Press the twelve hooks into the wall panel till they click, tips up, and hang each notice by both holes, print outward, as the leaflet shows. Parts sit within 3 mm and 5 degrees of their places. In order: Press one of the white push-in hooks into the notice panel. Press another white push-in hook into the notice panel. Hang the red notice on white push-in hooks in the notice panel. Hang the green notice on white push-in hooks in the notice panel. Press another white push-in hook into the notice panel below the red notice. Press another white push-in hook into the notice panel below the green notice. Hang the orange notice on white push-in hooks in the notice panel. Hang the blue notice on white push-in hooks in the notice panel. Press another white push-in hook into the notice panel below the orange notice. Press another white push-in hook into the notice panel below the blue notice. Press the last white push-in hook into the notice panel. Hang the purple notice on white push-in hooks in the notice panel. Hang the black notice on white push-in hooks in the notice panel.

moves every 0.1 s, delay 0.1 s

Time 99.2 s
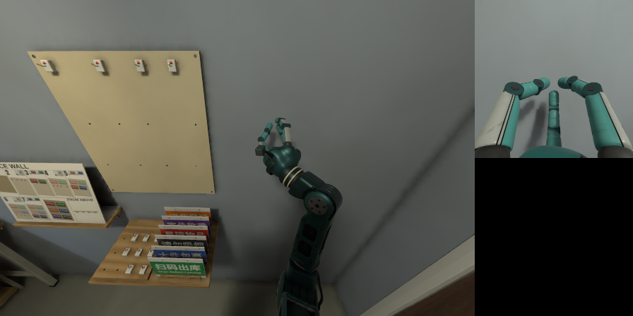C533 R531545365496451587595472488017t500483653i515508653m486508652e542629288 E586533

B516500500
hold
hold
hold
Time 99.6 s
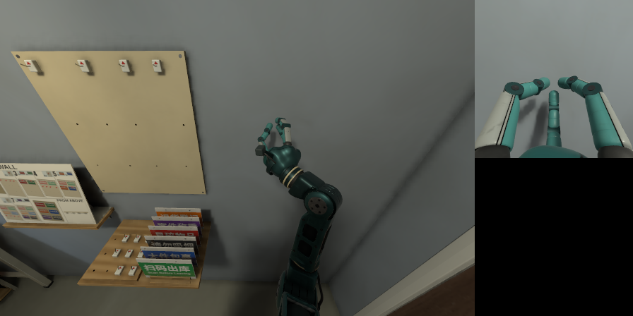C533 R531545365496451587595472489017t500483653i515508653m486508652e539629288 E586533

hold
hold
hold
R495511500502498496500
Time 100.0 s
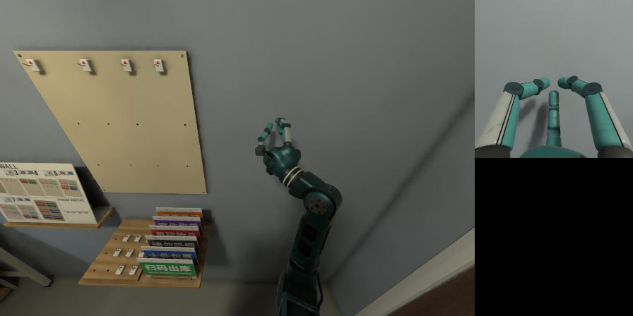C533 R531545365496451587595472488017t500483653i515508653m486508652e540629288 E586533

R488524500505497491500
R484534499507496488500
R483539498508495487500
R482543498508494486500
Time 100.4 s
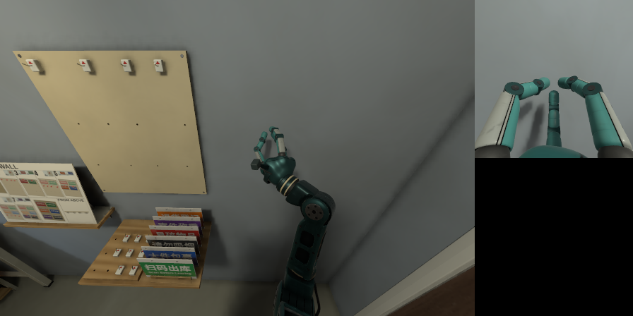C533 R527554365487447584592462490017t500483653i515508653m486508653e538634282 E586533

R481544497509494485500
R480545496510494485500
R480546496510494485500
R480547496510494485500
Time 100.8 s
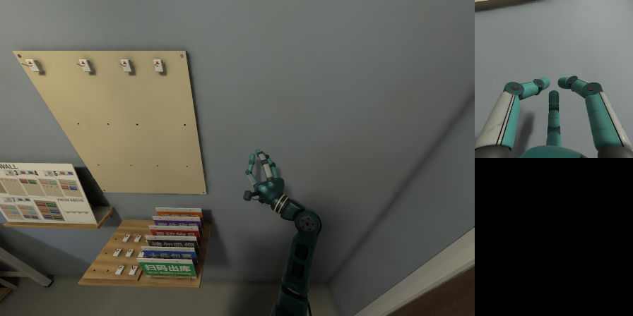C533 R518573363468441574583445491017t500483653i515508653m486508653e533642273 E586533

R480547496510494485500
R480547495510494486500
R481546494510494486500
R481546493510493486500
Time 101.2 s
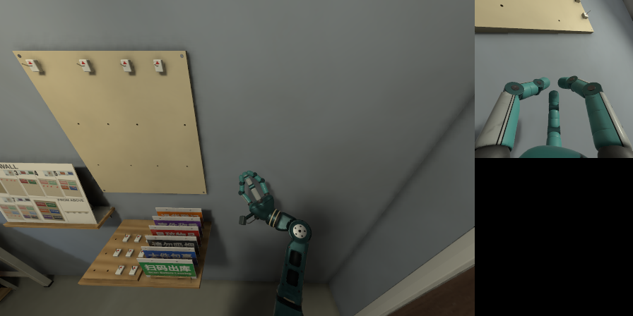C533 R509594361449439561570430488017t500483653i515508653m486508653e530646268 E586533

R481546493510493486500
R481546493510494486500
R481547492510494486500
R482546492510494486500
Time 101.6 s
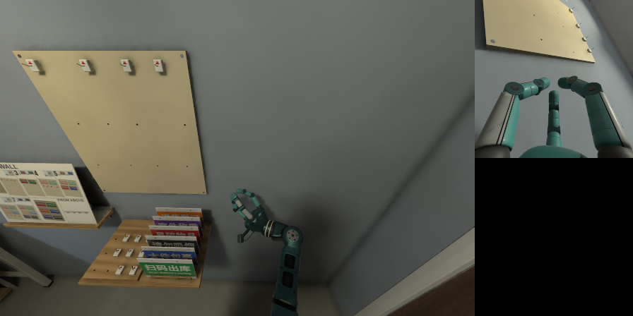C533 R501612358434442547558420483017t500483653i515508653m486508653e529646267 E586533

R482546492510494486500
R481546492511493486500
R481546491511493486500
R481545491510493486500
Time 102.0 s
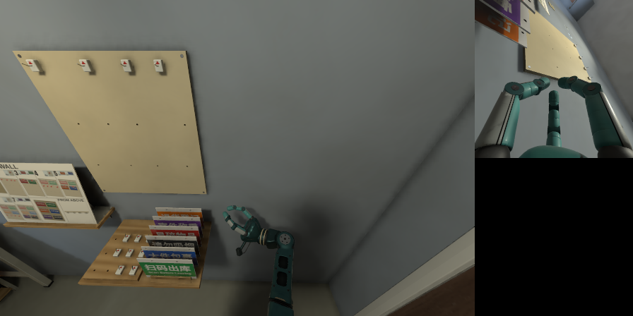C533 R493633354419450531543413475017t500483653i515508653m486508653e528646269 E586533

R480545491510493486500
R479544490511493486500
R478543490510494486500
R476538491509494488500
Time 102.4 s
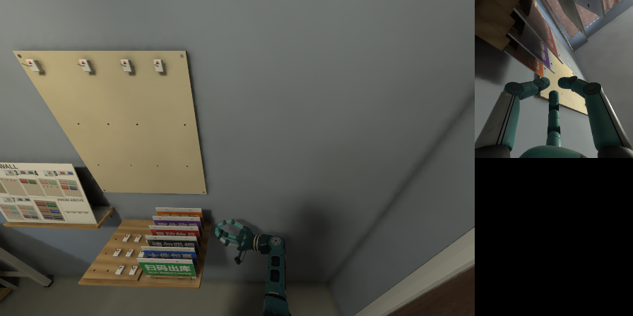C533 R482656349407466513527411462017t500483653i515508653m486508653e526644272 E586533

R475530493507495490500
R476515497504497493500
R479502499
R488497500
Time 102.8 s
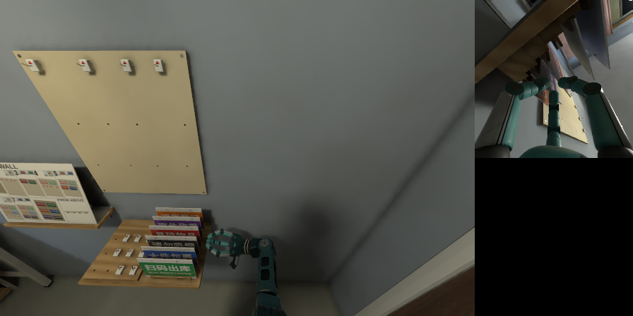C533 R472669345402479503518413455017t500483653i515508653m486508653e522643274 E586533

hold
R500500500
hold
R499500500
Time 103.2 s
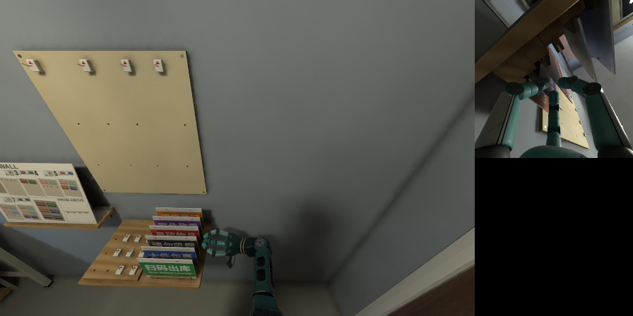C533 R469668345402480502517413455017t500483653i515508653m486508653e521644274 E586533

R495499500501500501500
R490499500
R488498500
R489498499501501500500
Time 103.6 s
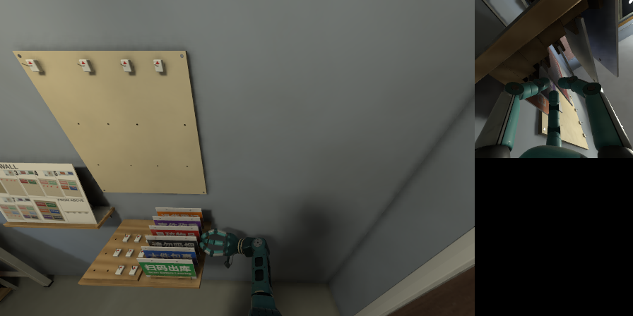C533 R466668345402479502518413454017t500483653i515508653m486508653e520644274 E586533

R491498498502501500500
R493498498503500500500
R495498499
hold
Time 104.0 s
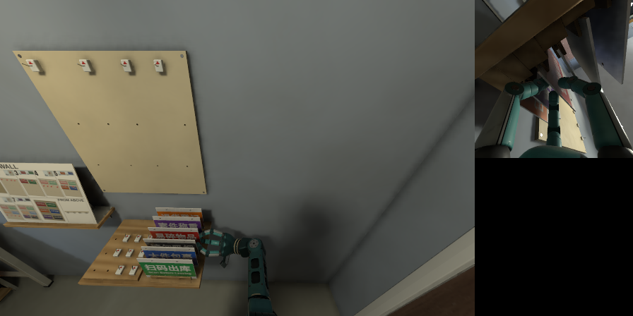C533 R462667345402479502518415451017t500483653i515508653m486508653e518645272 E586533

hold
Rt500504500i497498500m503499500
Rt500506500i495497500m504497500
R499500500t500506500
Rt500506500i495497500m505497500
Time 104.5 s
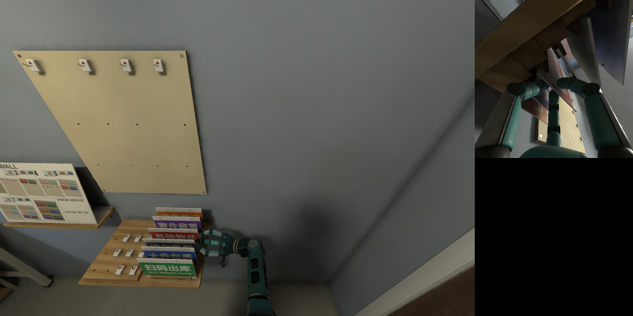C533 R462667345402479502518415451014t500485653i513508653m487508653e518645272 E586533

Rt500507499i495497500m505497500
Rt500507499i499500499m505497500
Rt500504498i496498498m502499499
R500500499t500515491i482489488m516491489
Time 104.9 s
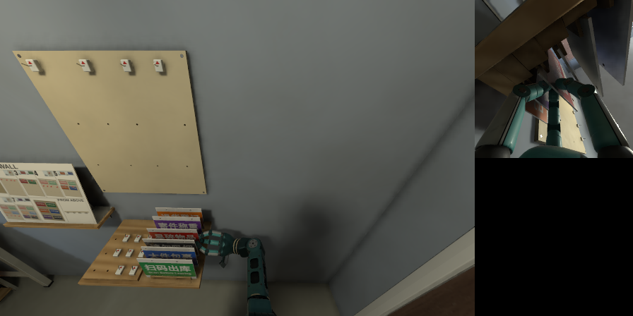C533 R461667345402479502518415451004t500491654i511506654m492504654e518645272 E586533

Rt500525483i468482475m528484475
Rt500529478i464479467m533481468
R501498499t500531477i462478464m534480466
R501490499
R500480500m533481467
